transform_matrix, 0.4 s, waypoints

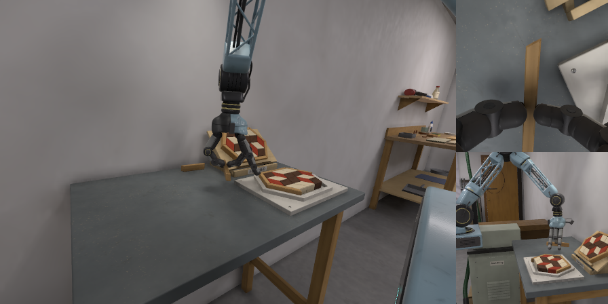R 652 -132 79, 1 0 -100, -61 -79 -1, 6, tips 0 -18 158, 30 98 174, 0 12 160, -30 99 176. Base. Camera 183 343 295, 68 -69 -24, -70 -71 7
matrix: 0.789 -0.615 0.011 0.652 -0.615 -0.789 0.002 -0.132 0.008 -0.008 -1.000 0.079; gripper: 0.006; thumb: 0.000 -0.018 0.158; index: 0.030 0.098 0.174; middle: 0.000 0.012 0.160; ring: -0.030 0.099 0.176
base: 0.000 0.000 0.000

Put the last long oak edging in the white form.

matrix: 0.655 -0.755 0.004 0.556 -0.755 -0.655 -0.001 -0.189 0.004 -0.002 -1.000 0.079; gripper: 0.000; thumb: 0.000 -0.013 0.156; index: 0.030 0.095 0.176; middle: 0.000 0.005 0.156; ring: -0.030 0.108 0.170
